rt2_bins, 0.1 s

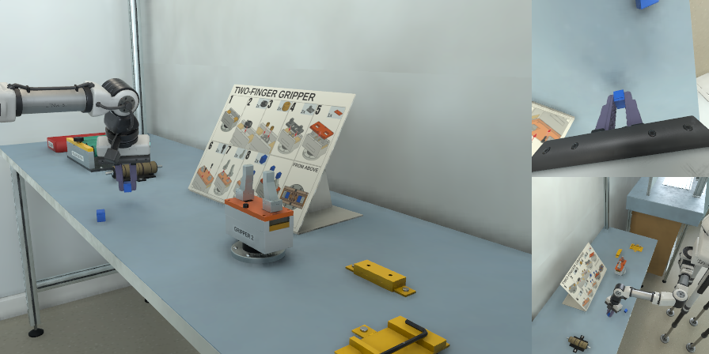R 643 517 847, 14 34 -93, -93 38 0, 16. Base. Camera 263 -594 1141, 55 80 -24, 82 -57 0

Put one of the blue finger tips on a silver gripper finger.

0 130 115 142 124 125 118 254 128 128 128
